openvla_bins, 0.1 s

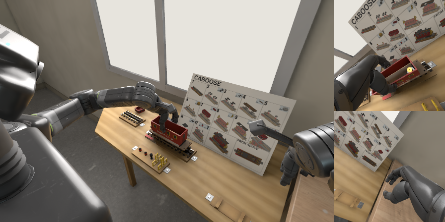R 300 162 434, 3 82 57, 64 -45 62, 26, tips 15 26 124, 24 67 126, 6 67 125, -10 40 66, -21 39 60. L 8 66 746, 3 83 56, -63 45 -63, 49, tips 15 -15 124, 24 -78 125, 7 -79 125, -10 -42 56, -22 -42 51. Base. Camera 586, -3 -82 -56

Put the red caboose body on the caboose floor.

128 128 128 128 128 128 69 128 128 128 128 128 128 128 128 128 128 128 128 128 128 128 128 130 129 127 128 128 91 128 128 128 128 128 128 128 128 128 128 128 128 128 128 128 128 128 128
